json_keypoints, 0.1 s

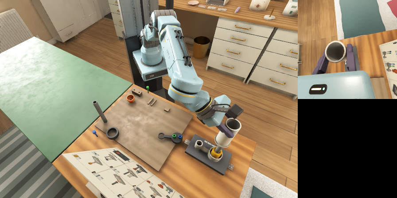R 837 -7 262, 66 48 -58, 59 -81 0, 42. Camera 978 -270 701, -62 14 -77, 31 95 -8
{"arm": {"points": [757.9, -64.7, 330.6, 818.7, 18.4, 261.6, 855.4, -31.9, 261.4]}}

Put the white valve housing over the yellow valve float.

{"arm": {"points": [763.0, -61.5, 305.4, 826.3, 18.2, 236.6, 857.8, -24.6, 236.6]}}
